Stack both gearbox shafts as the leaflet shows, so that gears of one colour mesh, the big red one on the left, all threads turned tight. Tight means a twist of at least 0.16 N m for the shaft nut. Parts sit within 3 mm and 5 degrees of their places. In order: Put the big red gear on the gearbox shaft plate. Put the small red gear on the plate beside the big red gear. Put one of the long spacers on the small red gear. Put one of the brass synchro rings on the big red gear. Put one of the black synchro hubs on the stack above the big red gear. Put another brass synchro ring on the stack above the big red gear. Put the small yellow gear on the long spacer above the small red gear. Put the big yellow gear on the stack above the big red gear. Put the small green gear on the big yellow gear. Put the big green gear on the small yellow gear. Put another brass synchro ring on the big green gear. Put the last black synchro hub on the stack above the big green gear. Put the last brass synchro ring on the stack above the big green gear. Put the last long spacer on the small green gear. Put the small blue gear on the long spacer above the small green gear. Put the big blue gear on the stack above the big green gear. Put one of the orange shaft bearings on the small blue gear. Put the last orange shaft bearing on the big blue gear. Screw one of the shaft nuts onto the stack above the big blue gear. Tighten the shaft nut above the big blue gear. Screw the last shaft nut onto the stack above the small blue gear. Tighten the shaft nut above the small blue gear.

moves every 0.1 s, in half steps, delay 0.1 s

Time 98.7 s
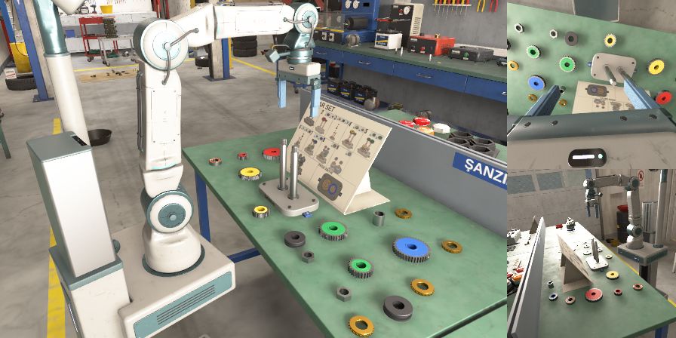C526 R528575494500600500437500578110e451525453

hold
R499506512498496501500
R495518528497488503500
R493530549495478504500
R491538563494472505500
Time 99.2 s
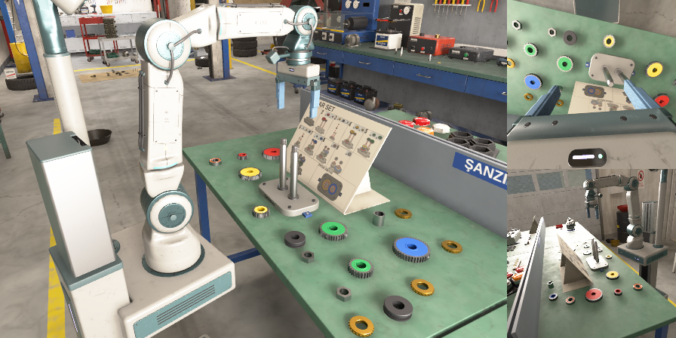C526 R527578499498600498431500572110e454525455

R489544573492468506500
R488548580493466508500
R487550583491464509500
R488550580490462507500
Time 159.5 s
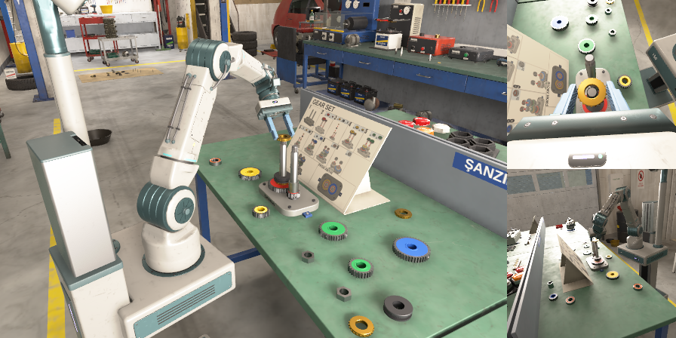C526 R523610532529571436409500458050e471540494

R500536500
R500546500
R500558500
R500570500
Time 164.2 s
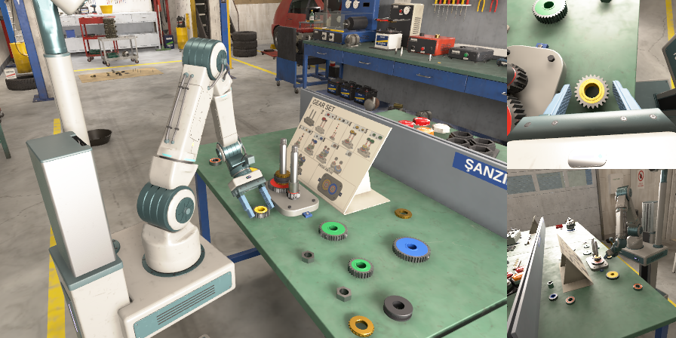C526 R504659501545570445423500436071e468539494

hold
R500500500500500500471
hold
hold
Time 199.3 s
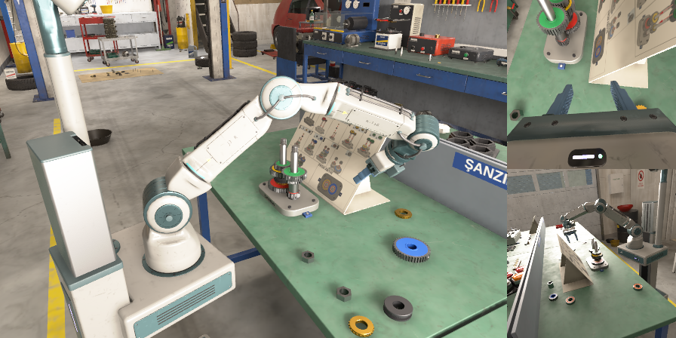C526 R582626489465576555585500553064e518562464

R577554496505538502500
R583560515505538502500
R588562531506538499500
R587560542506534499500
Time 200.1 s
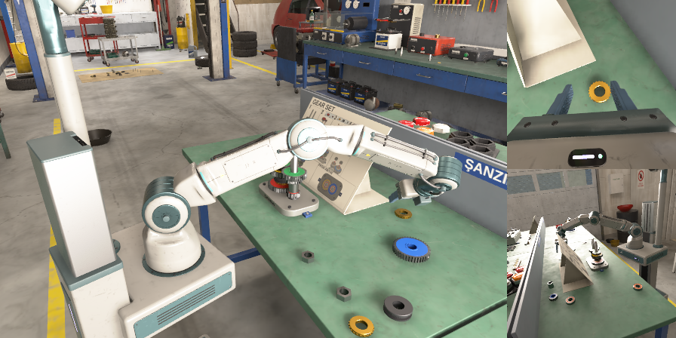C526 R613647498492571570599501510064e532586462

hold
hold
hold
hold
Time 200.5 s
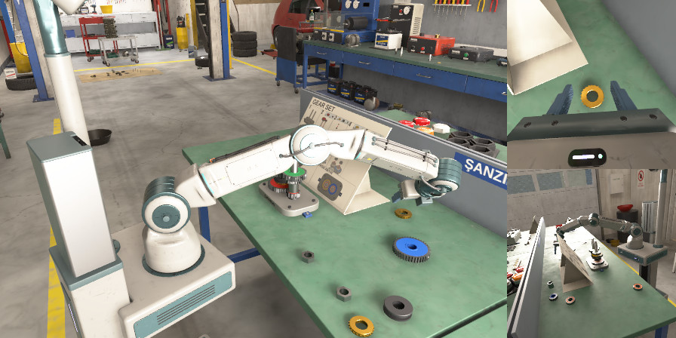C526 R614648499494571570600500508064e532586462

R498518501e500506509
R498534501
R499548503
R498546501
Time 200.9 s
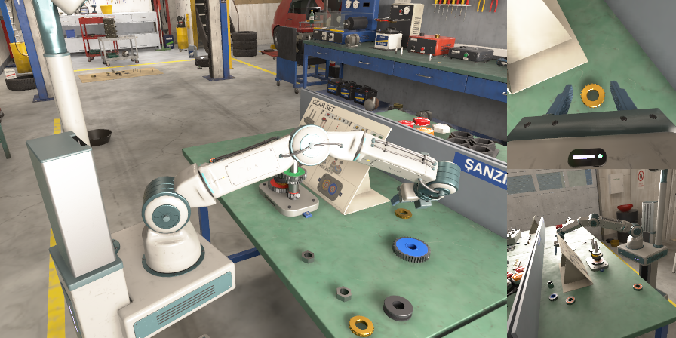C526 R614653500494571570600500508064e533589464

R497536499
R500522500
R500510500
hold
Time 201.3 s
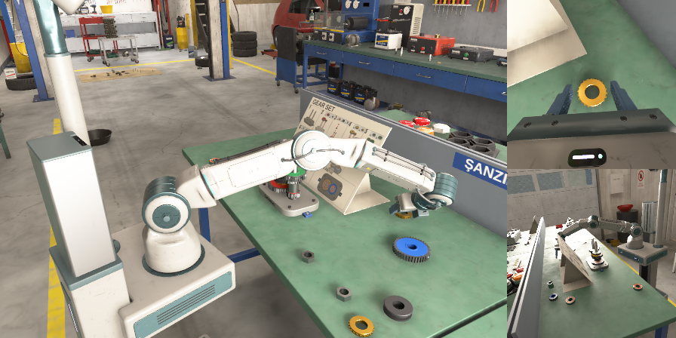C526 R614659500494571570600500508064e534591464

hold
R500500500500502500475
hold
hold
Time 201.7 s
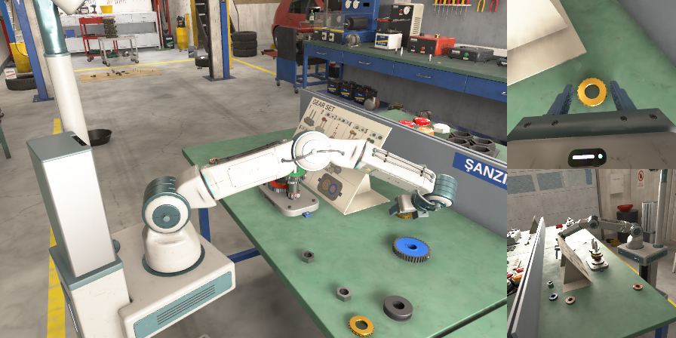C526 R614660500494571570600500507050e534591464

hold
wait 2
R497484499500494500500
R492466497500488500500
R470440492500480500500
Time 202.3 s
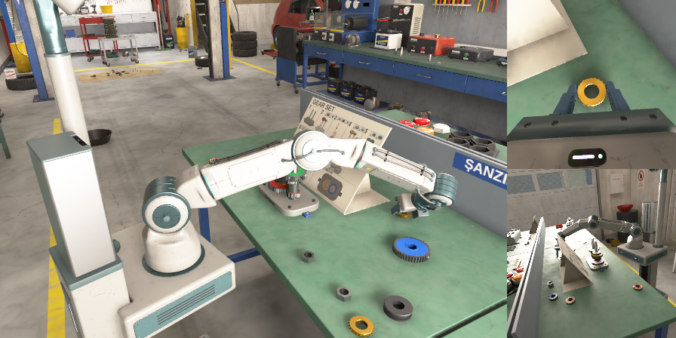C526 R613657499492571570599500511050e534591463

R445422485500474500500
R426412483500474500500
R416416483500480500500
R409420484500484500500e443400515
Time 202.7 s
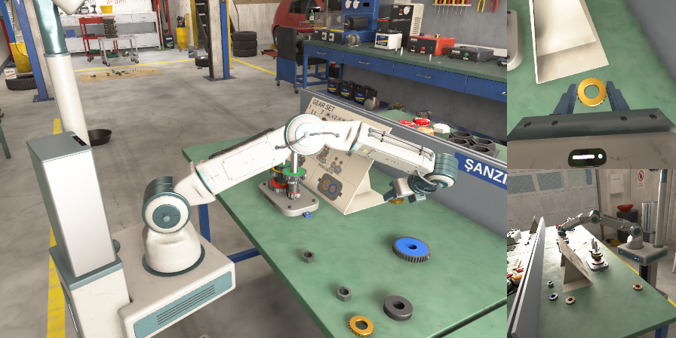C526 R600640496481571568596500527050e527575464

R407422487500486500500
R406426490500488500500
R404430490501490502500
R401432494499490503500
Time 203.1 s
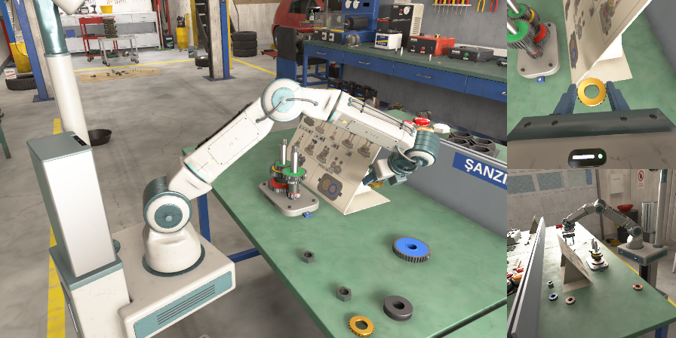C526 R581625494476571567594499535050e512555465

R402434500498492501500
R398436508500494500500
R397440515500494500500
R397446524
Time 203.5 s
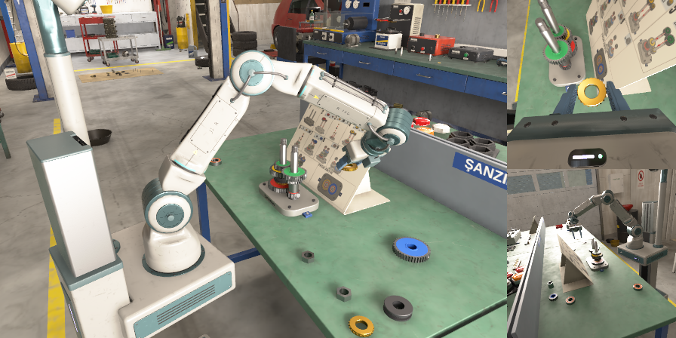C526 R560612495473571565592499539050e494540464

R399452534498496501500
R401460549501496502500
R407470561501496502500
R419484574
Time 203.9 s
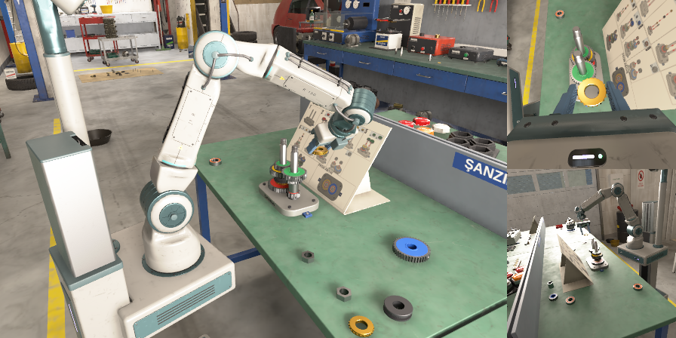C526 R540604504471571565591500541050e476531462

R432494579
R454502569
R474506549
R489506525
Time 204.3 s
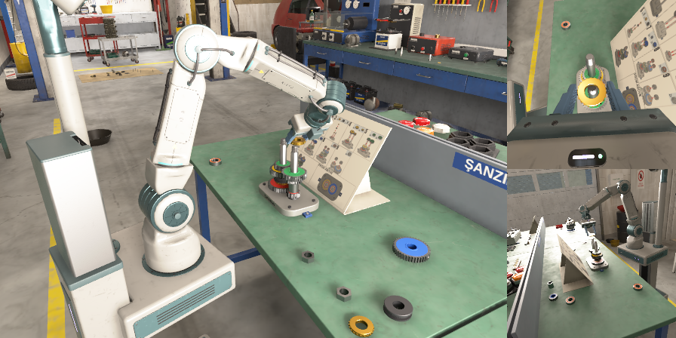C526 R530604518471571564591500541050e468528462

R497502508
hold
hold
R500512500
R500524500
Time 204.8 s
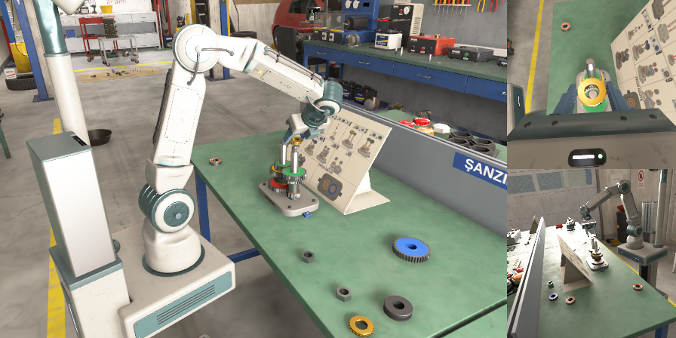C526 R529605519471571565591500541050e468528462

R500532500
R500534500
R500536500
R502542499
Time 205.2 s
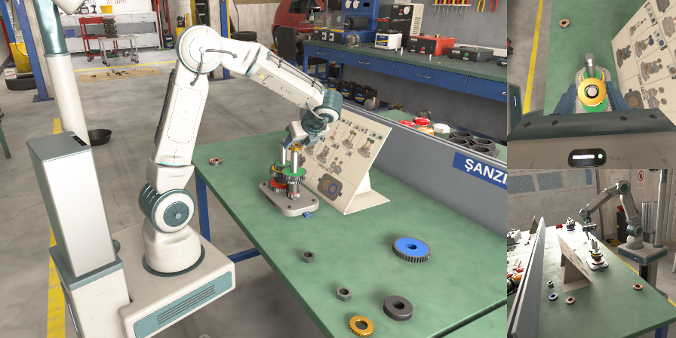C526 R529611520471570565591500541050e471529464

R500556500
R500566500
R499560498
R499546498
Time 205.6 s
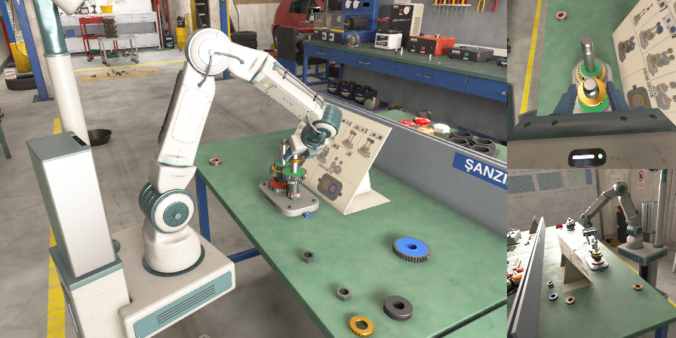C526 R529623520471570565591500541050e477532467

R499530498
R500520500
hold
R500502500
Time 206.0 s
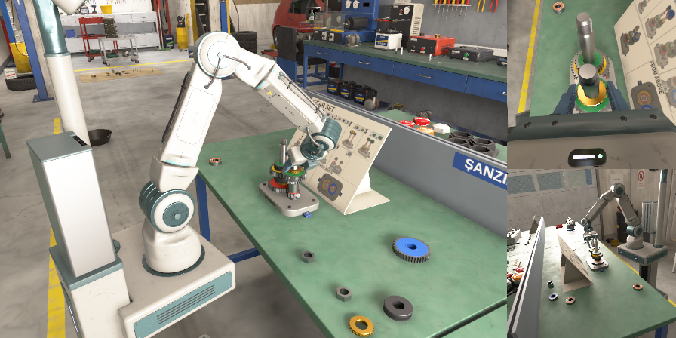C526 R529629519471570565591500541050e479533469

hold
hold
R500498500500500500510
R500498500500500500509
hold
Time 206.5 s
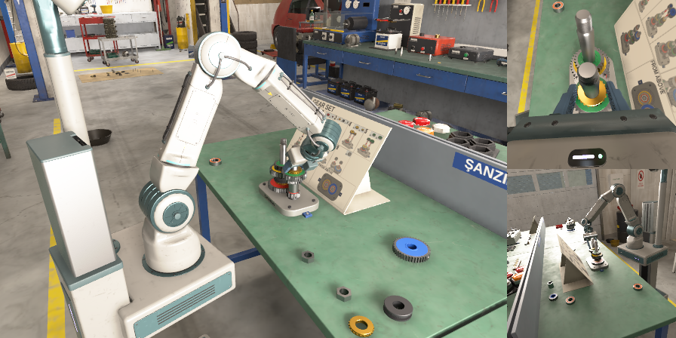C526 R529629520471571565591500541060e479533469

hold
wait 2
R507492482
R518484461
R531484431
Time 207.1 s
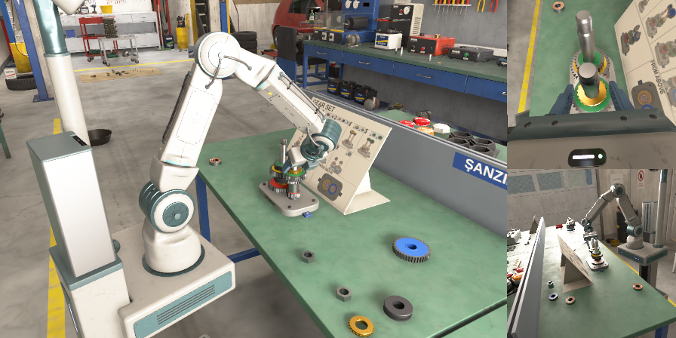C526 R530628517471571565591500541059e479533467

R537494411
R541504396
R542508393e538516487
R541514392
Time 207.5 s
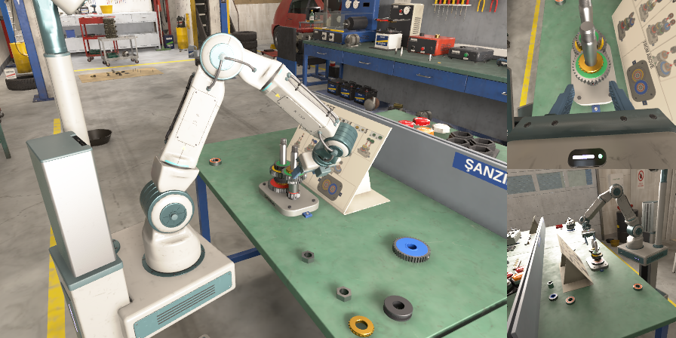C526 R538627499471570565591500541059e485535464

R542516393
R541518392
R540520394
R540522394
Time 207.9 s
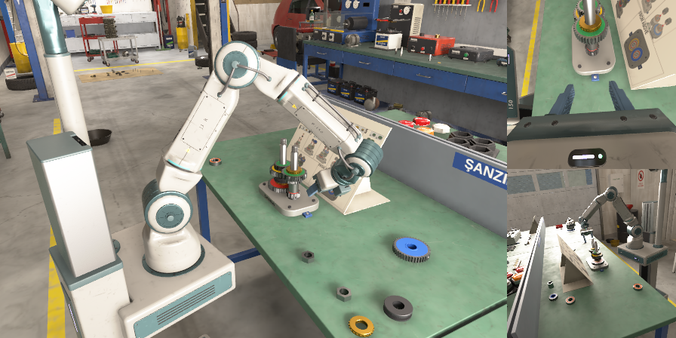C526 R547630476471570565591500541059e496540459

R542522393500500500514
R542522393
R541524396
R541524396
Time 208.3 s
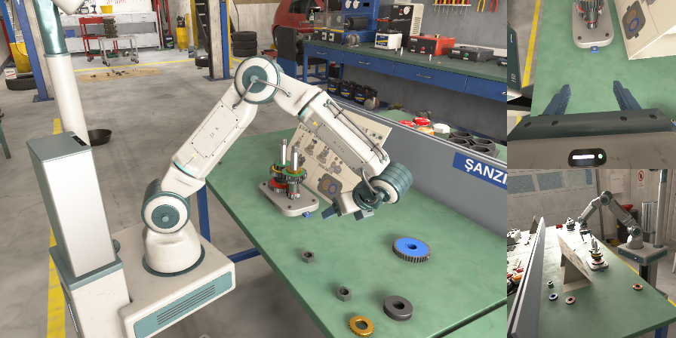C526 R555635454471570565591500541073e508549451

R540524394
R540526394
R539526395
R541526396
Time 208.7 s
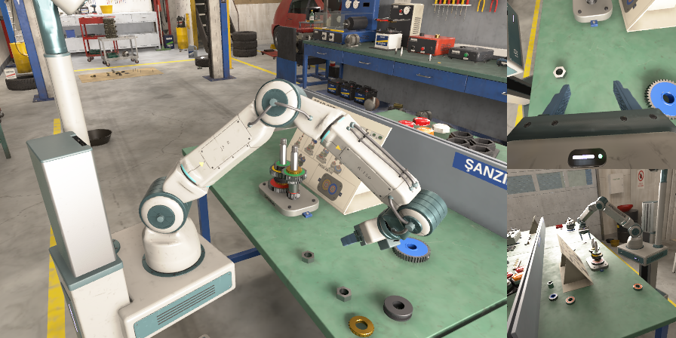C526 R564640433471570565591500541073e518561439

R541526396
R540528399
R535526408499500498500
R529520428
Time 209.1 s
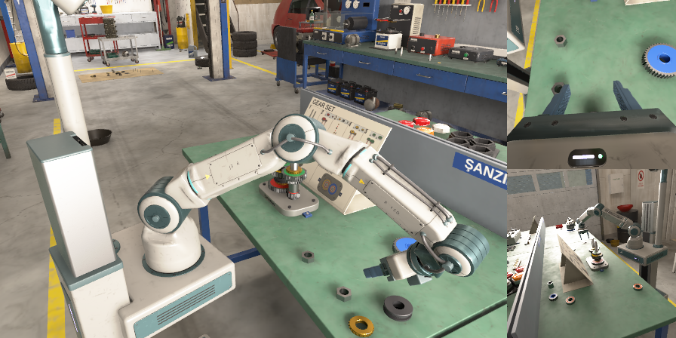C526 R572645411470570565591500541073e525577423

R520514452
R511508475
hold
R500500500
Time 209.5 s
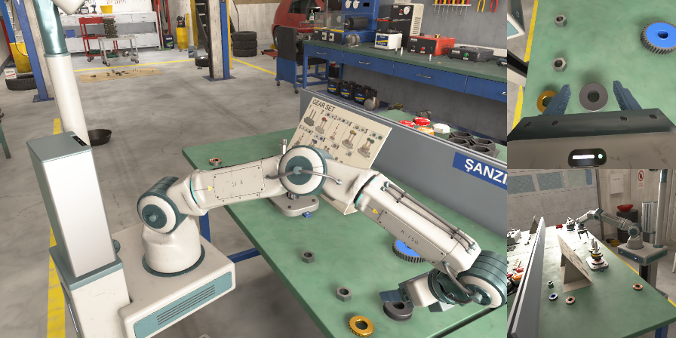C526 R576648402471571564591500541073e526584417

hold
R500502500
R501516502
R502532504
R502544504e513524505
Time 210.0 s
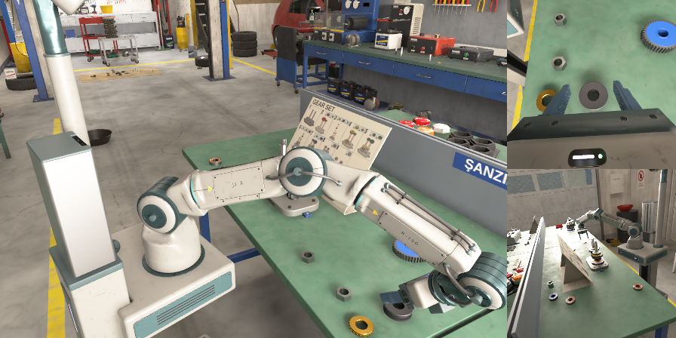C526 R576650402471571564591500541073e527585417

R501546502
R498538501
R499522498
R499510498
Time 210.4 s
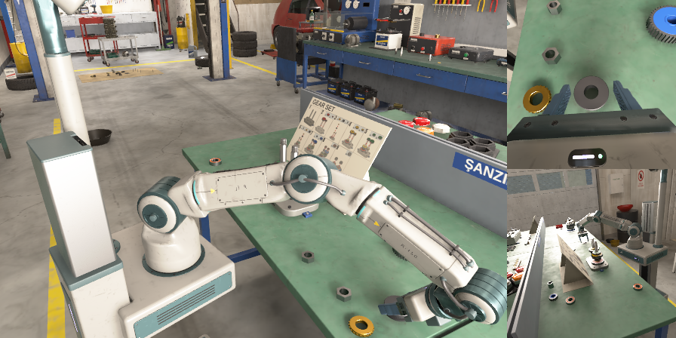C526 R576658403471571564591500541073e529589418

R500504500
hold
R500498500500500500475
hold
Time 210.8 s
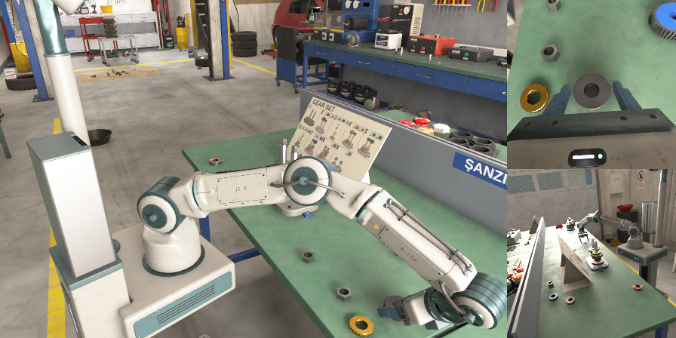C526 R576659403471571564591500541073e529589418

R500500500
hold
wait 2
R498480505
R493458514
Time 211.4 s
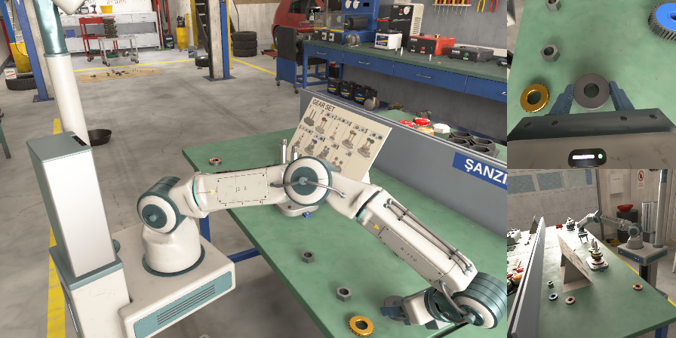C526 R576658403471571564591500541059e529588418

R484434538
R475422562
R471420581
R467424587
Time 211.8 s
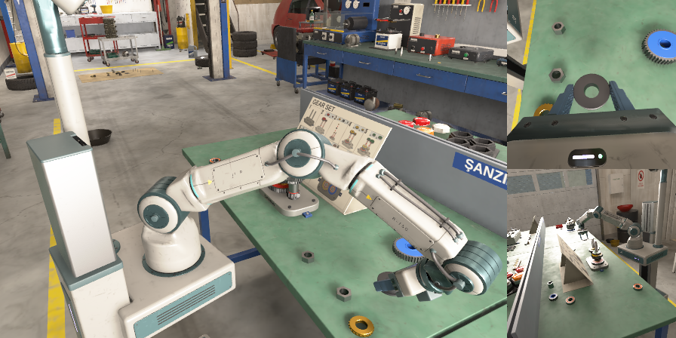C526 R571644414471571564591500541059e524572428

R464432591
R462434591
R461436594
R462438596
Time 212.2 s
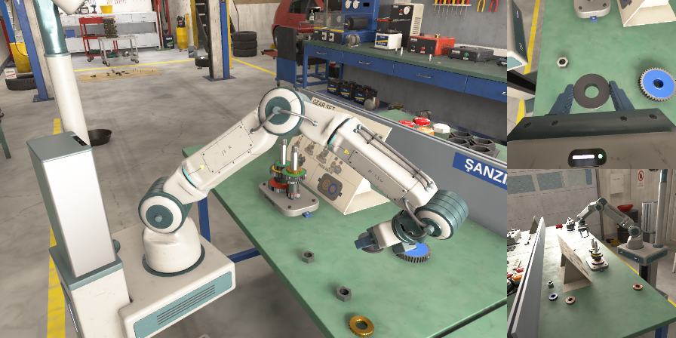C526 R564631433471571564591500541059e514555441

R462442596e442442557
R462446596e440446553
R463448598
R461448599
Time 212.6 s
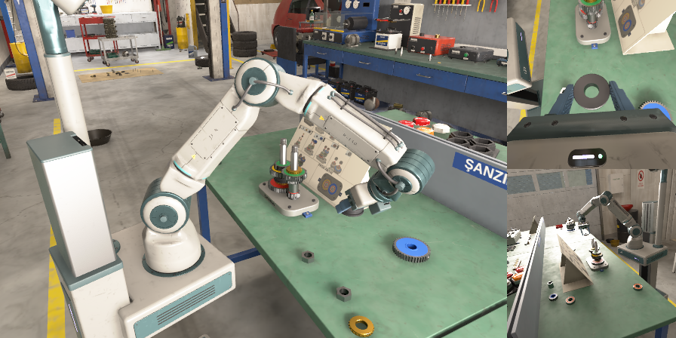C526 R556620453471571564591500541059e501543452

R460452601
R460454601
R460458601
R459460604
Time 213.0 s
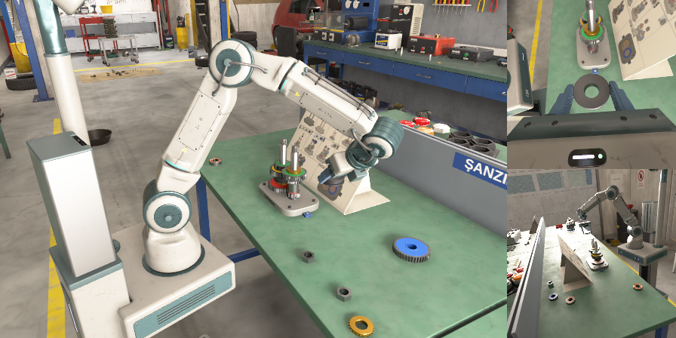C526 R547611474471571564591500541059e486535457

R457464605
R458468607
R458474607
R458480607
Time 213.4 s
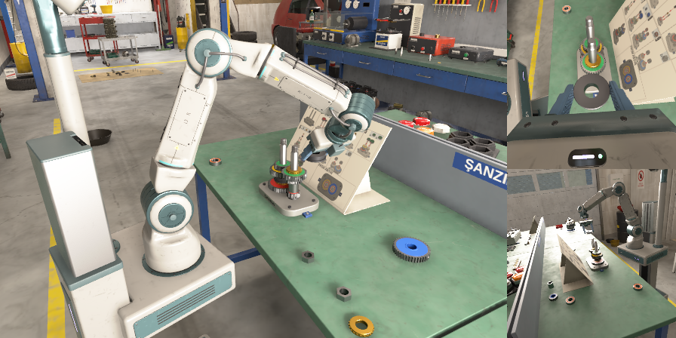C526 R538604496471571564591500541059e474530460

R459488604
R461496599
R469502577
R479504551
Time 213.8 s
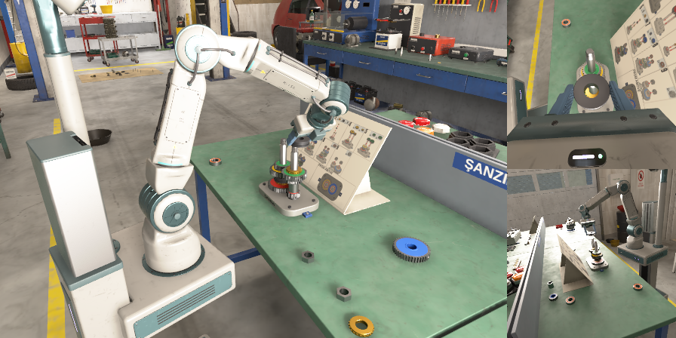C526 R531604516471571564591500542059e468528462

R491502524
hold
R500498500
hold
R499500498
R501512497
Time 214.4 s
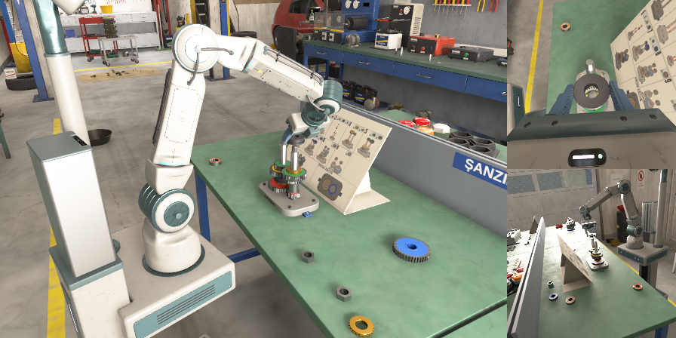C526 R529604520471571564591500541059e468528462

R502522499
R500530500
R500532500
R499532498
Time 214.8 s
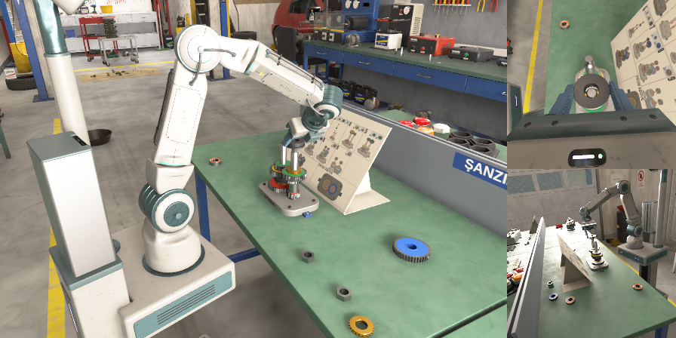C526 R529609520471571564591500541059e470529464

R502536499
R499548498
R499558498
R500552500
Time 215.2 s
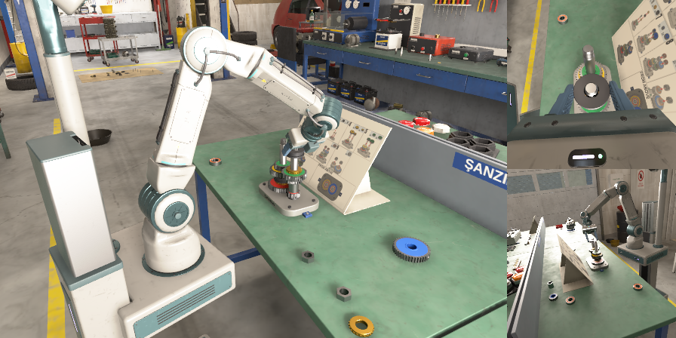C526 R529618520471571565591500541059e474531466

R499540498
R499526498
R499516498
R500508500
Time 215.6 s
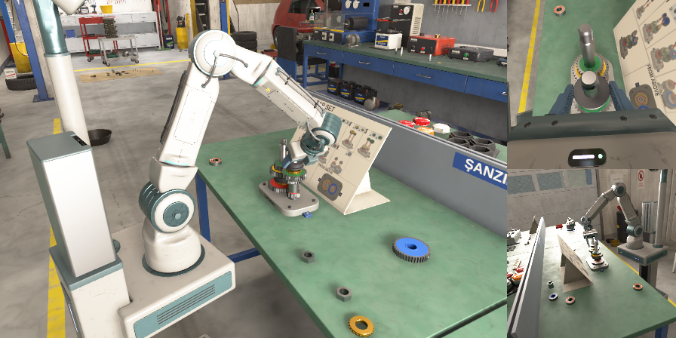C526 R529626520471570565591500541059e477532468

hold
hold
hold
R500498500500500500510
R500496500500500500509
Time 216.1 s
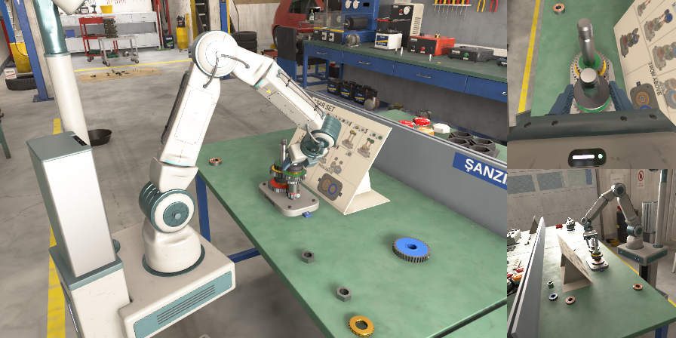C526 R529627520471571564591500541059e478532468

hold
hold
hold
hold
hold
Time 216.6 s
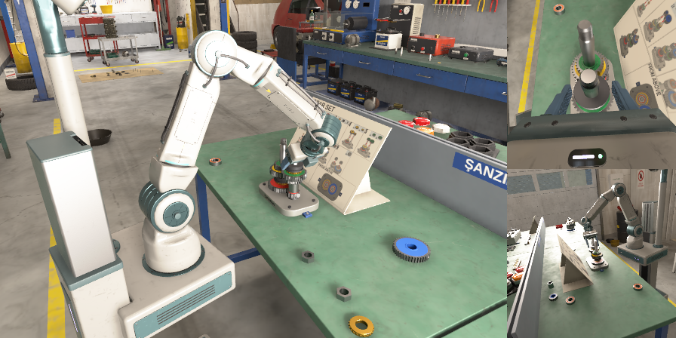C526 R529626520471571564591500541068e477532468

R507492482
R516486462
R523488433
R524496412
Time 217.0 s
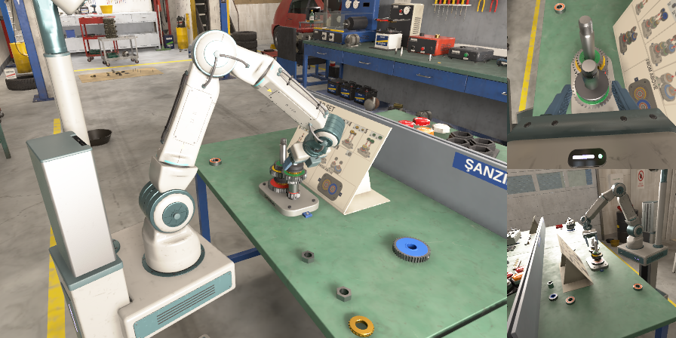C526 R532625512471571564591500541068e478532466

R524502397
R522508394
R522514392
R519518391
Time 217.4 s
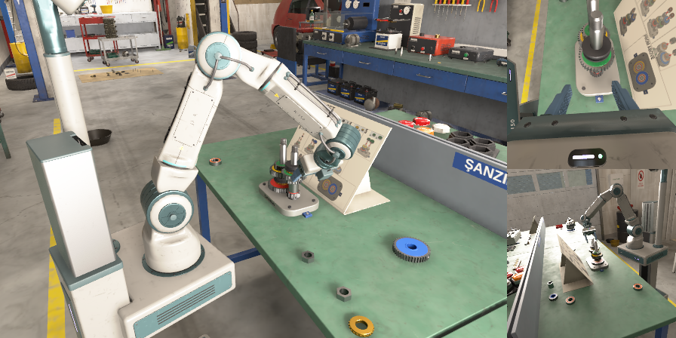C526 R537626491471571565591500541068e483533461

R519518391
R518520393
R518522393
R518524393498500501496e549528478
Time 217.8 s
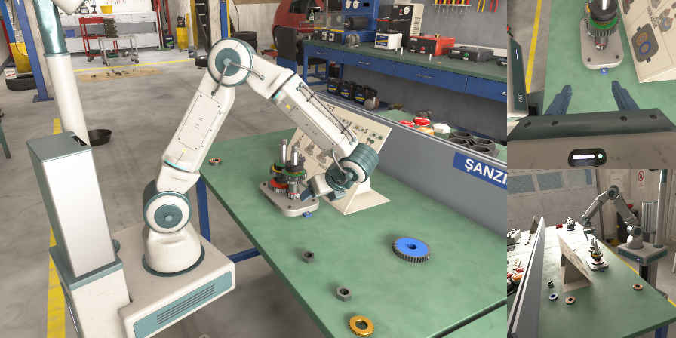C526 R541630468471571565591500541068e491537456

R518522393
R518522393
R518524393
R518526393
